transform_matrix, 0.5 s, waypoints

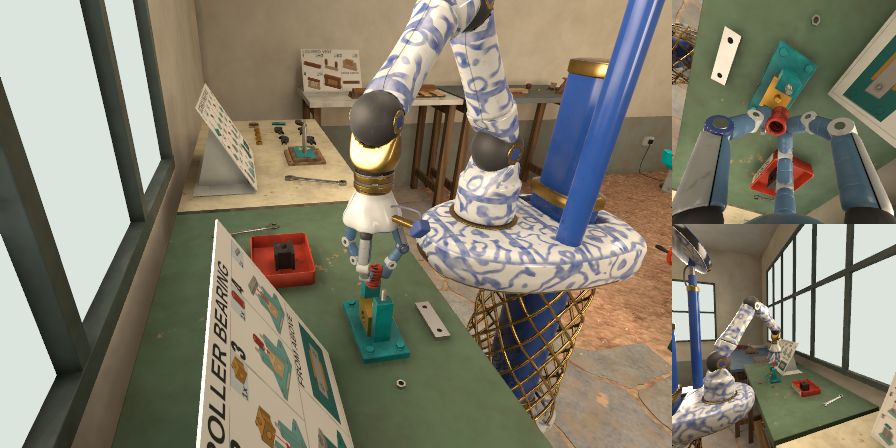R 433 264 127, -3 1 -100, 100 0 -3, 14, tips 0 -25 148, 8 6 138, -8 6 137. Base. Camera 624 802 508, -21 -86 -46, -97 22 2
matrix: 0.000 1.000 -0.026 0.433 1.000 0.001 0.012 0.264 0.012 -0.026 -1.000 0.127; gripper: 0.014; thumb: 0.000 -0.025 0.148; index: 0.008 0.006 0.138; middle: -0.008 0.006 0.137
base: 0.000 0.000 0.000

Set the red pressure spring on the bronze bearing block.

matrix: 0.003 0.990 -0.144 0.429 0.999 0.003 0.040 0.265 0.040 -0.144 -0.989 0.101; gripper: 0.000; thumb: 0.000 -0.014 0.143; index: 0.003 0.001 0.134; middle: -0.004 0.002 0.133
base: 0.001 0.000 -0.001
